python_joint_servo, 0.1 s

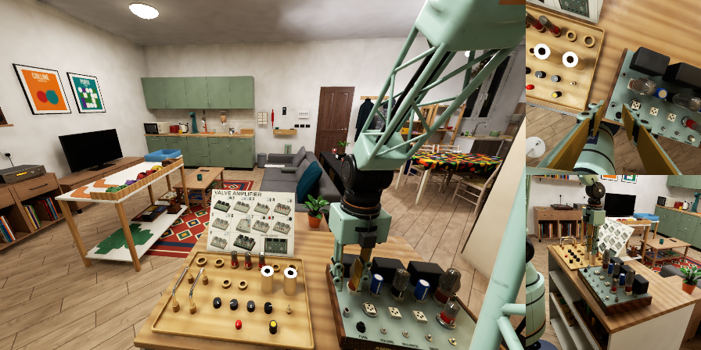R joints 24 3 140 -3 37 -7, 391 -174 1065, -1 -3 -100, -25 -97 4, 44. Torso joints 75. Base. Head -17 20. Camera 69 183 1545, 90 -27 -34, -29 -96 0
arm.servo_j([0.418, 0.052, 2.436, -0.059, 0.654, -0.115])
arm.gripper.move(0.044)
torso.move(0.075)
base.move(0.000, 0.000, 0.000)
head.move(-0.290, 0.350)

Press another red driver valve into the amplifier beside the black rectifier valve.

arm.servo_j([0.322, 0.089, 2.415, -0.003, 0.638, -0.109])
